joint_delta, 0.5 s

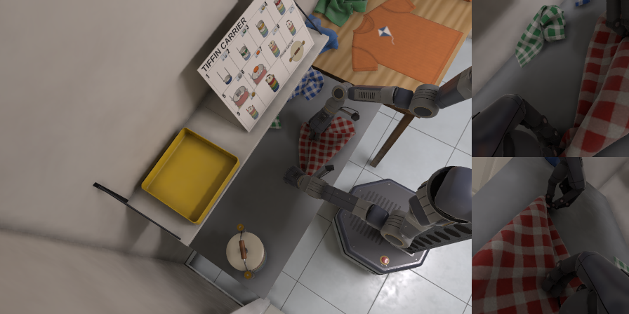R joints -7 28 -1 35 43 -56 -89, 496 -43 16, 0 0 -100, 26 97 0, 31, tips 15 24 124, 24 70 125, 6 70 125, -10 41 66, -22 39 59. L joints 50 7 -52 64 22 -33 -25, 478 192 15, 0 0 -100, -97 26 0, 0, tips 13 -42 124, 22 -49 125, 7 -51 125, -10 -43 56, -22 -42 51. Torso joints 793. Base. Camera 296 580 1484, 29 -21 -93, -82 -56 -13

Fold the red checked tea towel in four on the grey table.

R499502500495500502499482t500509500i500491500m500491500r500500499l500500500 L500500500499501500500500t504480492i498510496m498510495r500500500l501501500 B500500500
